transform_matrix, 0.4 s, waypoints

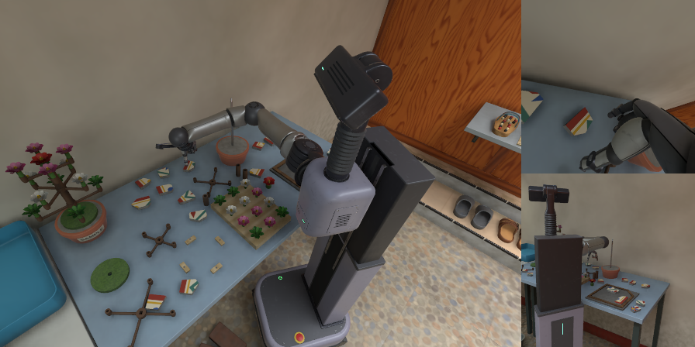R 442 -477 95, 0 0 -100, -32 -95 0, 50, tips 12 -3 105, 12 82 105, 5 36 62, -8 33 55. Base. Camera 405 450 867, -21 -69 -69, -97 25 5
matrix: 0.946 -0.323 -0.002 0.442 -0.323 -0.946 0.004 -0.477 -0.003 -0.003 -1.000 0.095; gripper: 0.050; thumb: 0.012 -0.003 0.105; index: 0.012 0.082 0.105; middle: 0.005 0.036 0.062; ring: -0.008 0.033 0.055
base: 0.000 0.000 0.000

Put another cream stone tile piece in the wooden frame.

matrix: 0.908 -0.419 -0.001 0.443 -0.419 -0.908 0.003 -0.521 -0.002 -0.002 -1.000 0.063; thumb: 0.013 -0.003 0.105; index: 0.012 0.081 0.105; middle: 0.005 0.037 0.061
